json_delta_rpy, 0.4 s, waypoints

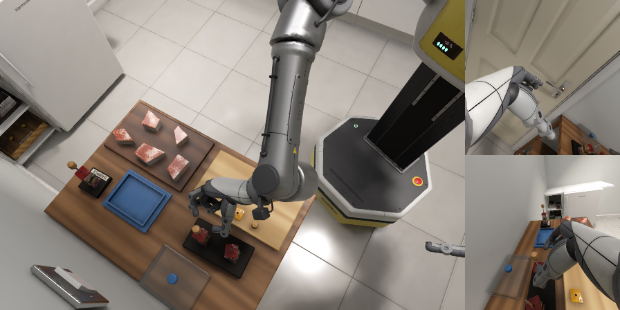R 846 -83 148, 67 14 -73, 21 -98 0, 24, tips 15 23 122, 17 79 124, 7 47 80, -11 43 71. L 582 282 240, 78 -52 -37, -55 -84 2, 104, tips 9 10 133, 25 -112 135, 7 -113 135, -11 -113 131. Camera 862 91 834, -22 -35 -91, -79 61 -5

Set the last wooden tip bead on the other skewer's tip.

{"right": {"position": {"x": -21.1, "y": 17.2, "z": -12.6}, "rotation": {"roll": -0.9, "pitch": 4.3, "yaw": 15.0}, "thumb": {"thumb_x": 0.1, "thumb_y": -0.3, "thumb_z": 0.0}, "index": {"index_x": -0.1, "index_y": 0.1, "index_z": -0.1}, "middle": {"middle_x": 0.0, "middle_y": 0.1, "middle_z": -0.5}, "ring": {"ring_x": 0.0, "ring_y": 0.0, "ring_z": -0.6}}, "left": {"position": {"x": 0.4, "y": 0.0, "z": -0.2}, "rotation": {"roll": 0.1, "pitch": 0.0, "yaw": 0.1}}}
